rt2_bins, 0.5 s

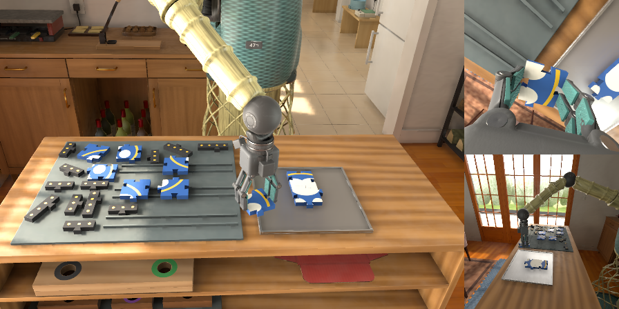R 855 8 80, 0 0 -100, -44 90 0, 70. Base. Camera 1680 -42 725, -85 -2 -53, -3 100 2

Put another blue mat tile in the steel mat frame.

0 124 153 128 128 128 54 106 128 128 128
